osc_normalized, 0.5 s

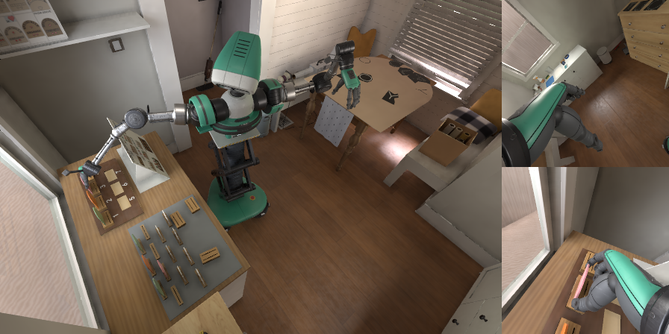R -76 -882 117, 7 -37 -93, -99 -17 -1, 49, tips 15 3 124, 15 91 125, 6 44 66, -10 41 60, -21 40 54. L 343 392 591, 0 0 -100, -100 0 0, 96, tips 15 12 123, 21 -106 124, 4 -106 125, -13 -107 122, -28 -104 102. Base. Camera 973 -466 1268, -52 32 -79, 45 89 6

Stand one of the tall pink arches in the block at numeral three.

[-0.002, 0.001, -0.028, 0.000, 0.000, 0.000, 0.02, -0.002, -0.036, -0.001, -0.001, 0.032, -0.002, 0.000, 0.000, 0.000, 0.000, 0.000, 0.000, 0.000, 0.000, 0.000, 0.000, 0.000, 0.000, 0.000, 0.000, 0.000, -1.00, 0.000, 0.000, 0.000, 0.000, 0.000, 0.000, 0.000, 0.000, 0.000, 0.000, 0.000, 0.000, 0.000, 0.000, 0.000, 0.000, 0.000, 0.000]
